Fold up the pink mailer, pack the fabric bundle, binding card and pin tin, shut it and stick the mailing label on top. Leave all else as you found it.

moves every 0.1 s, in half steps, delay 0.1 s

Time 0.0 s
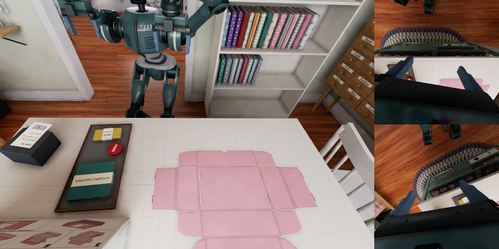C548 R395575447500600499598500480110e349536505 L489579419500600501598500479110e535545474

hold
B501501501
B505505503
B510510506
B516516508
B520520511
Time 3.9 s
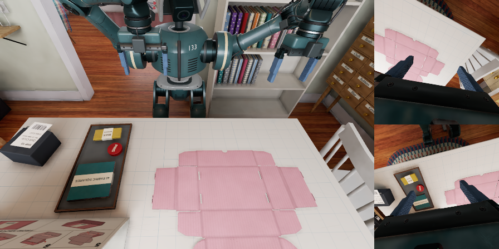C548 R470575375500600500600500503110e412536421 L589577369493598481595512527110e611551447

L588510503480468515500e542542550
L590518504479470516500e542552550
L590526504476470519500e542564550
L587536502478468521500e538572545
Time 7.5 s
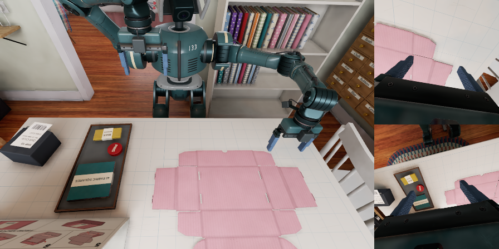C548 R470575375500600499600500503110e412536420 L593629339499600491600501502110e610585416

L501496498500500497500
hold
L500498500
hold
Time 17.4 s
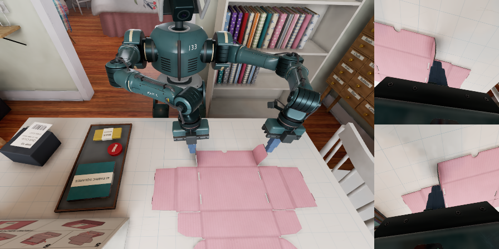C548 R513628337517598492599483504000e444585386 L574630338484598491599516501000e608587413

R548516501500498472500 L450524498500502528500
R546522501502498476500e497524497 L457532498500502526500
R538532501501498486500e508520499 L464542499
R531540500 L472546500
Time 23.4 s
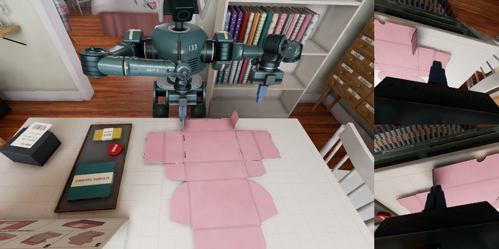C548 R499636382502597474600500506002e424576389 L578614387501597474600500502000e627589451

hold
hold
hold
R500500500500500500520 L501510480
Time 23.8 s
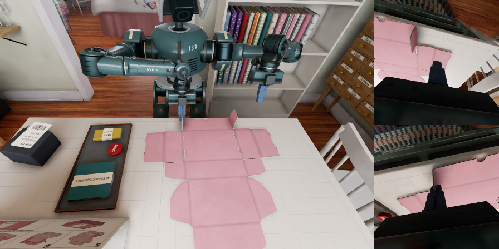C548 R499637383502597474600500507002e424576389 L578614387501597474600500502000e627589450

R500498500 L503518458497500500500
R500484500 L506526443497498500500
R500466500e499476507 L505528437497498500500
R500446500 L505530437497498500500
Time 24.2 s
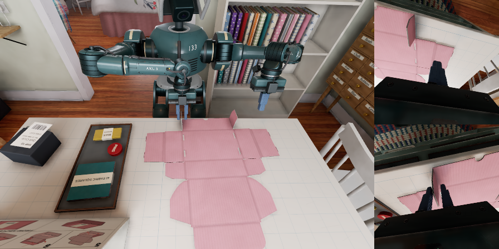C548 R499633383502597474600500507022e423574390 L579619376501596473600500503000e626589445

R498436493 L505530437496498499500
R488454461 L505530434e490494468
R477482424500500497478 L505528434496500499500
R467494398498500496500 L505528434496498499500
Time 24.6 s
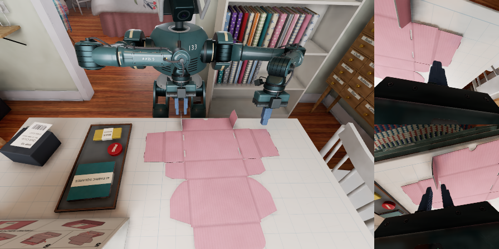C548 R497624375503597474600499507017e420571391 L580626362501596471600500504000e623588437

R464494387495500496500 L504530436497498500500
R463496381e482512500 L507530435496498502500
R461502380494500501500 L507528435494498501500
R463520384492500501500 L507528435
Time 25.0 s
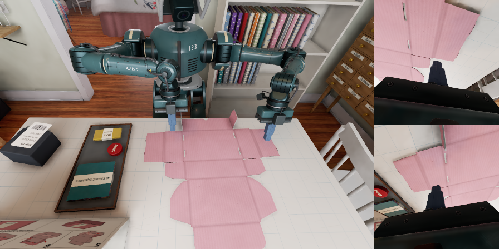C548 R489623350504596472600498507000e416575391 L581632348501595468600500506000e619589429

R464542393492500501500 L504528436496500499500
R469558409493500502500 L503526443
R478560430495500503500 L504522451497498500500
R487548453e514518493 L502516466497498500500
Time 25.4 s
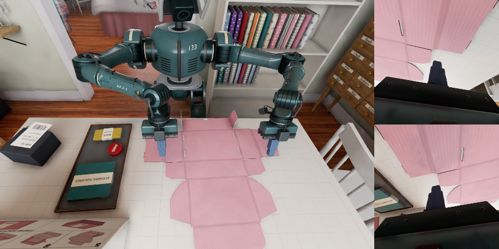C548 R482633330503595468600499507000e417583389 L582638335502594467600500506000e615590421

R494530472496500502500e508510496 L502508478
R497512487 L502504491
hold
hold
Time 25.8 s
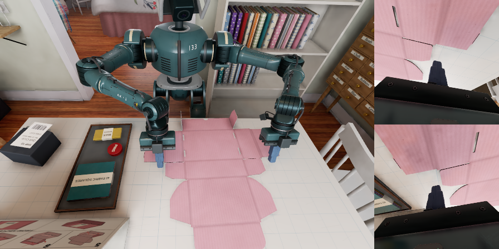C548 R481637326502594466600500507000e418584388 L582639333502594466600500506000e613591419

hold
R500508500 L500506500
R500516500 L498514499
R498526499 L498526499
R498532499 L498532499
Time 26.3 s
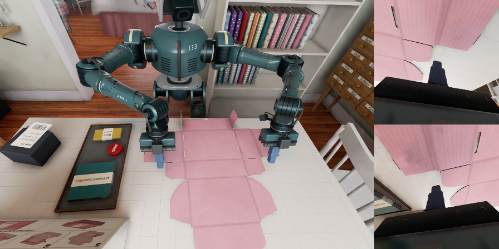C548 R481640326502594466600500507000e418586388 L582641332502594466600500506000e613592419

R498528499 L500528500
R500520500 L497520500e500500500
R510510500 L490510500
R520500501 L480500499
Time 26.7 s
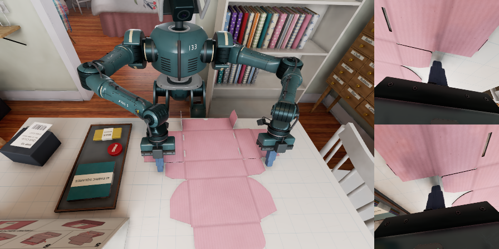C548 R481645326502594466600500507000e418588387 L582647332502594466600500507000e613593419

R517490501 L484488500
R507478501 L493476499
R512466502500500497500 L488464498
R517460501 L483460499
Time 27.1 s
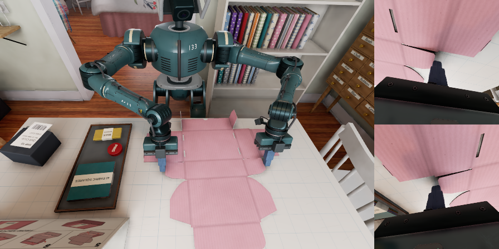C548 R483642326502594466600501506000e420586387 L579644332503594466600500507000e612591418

R526456503 L476456498
R534454502 L466456498
R546458504499498494500e531476500 L454460496499502504500
R556466505500496490500 L446466497498504512500e486484486
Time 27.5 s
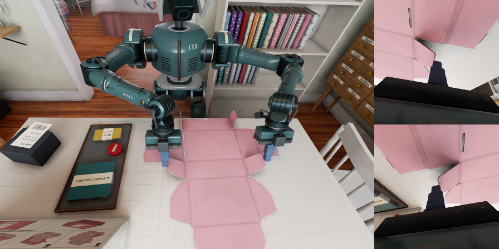C548 R488632326502594466600500506000e425582387 L575634332503594466600500507000e610588415

R564478504501492480500 L437478495498508522500
R567488504503488471500 L437486495498510527500
R563504505503488468500 L440498494499510530500
R559514504503490471500 L444506495497510529500
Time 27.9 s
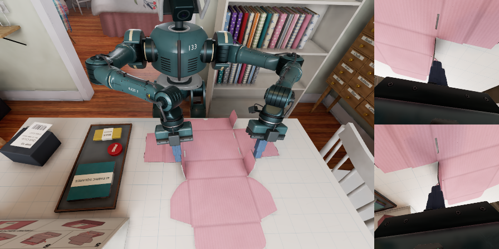C548 R501627327519593467598484512000e428583386 L562630331486593465599515501000e609589414

R551524504503490474500 L450516495498510527500
R544532503502492478500 L457524496499510523500
R534540502500494487500 L464532496499506514500
R527546502 L471538497
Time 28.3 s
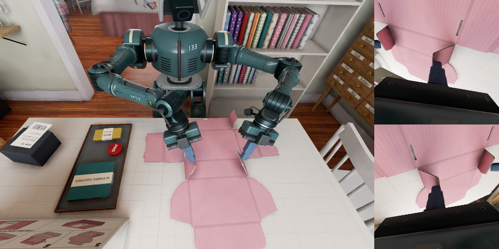C548 R511631328537588470593467518000e429591385 L551634330467588466594533494000e608594413

R522542502 L476540498
R519536502 L483538499e492508491
R510532500 L490534500e497502497
R506528502e506508499 L496528499e500504497
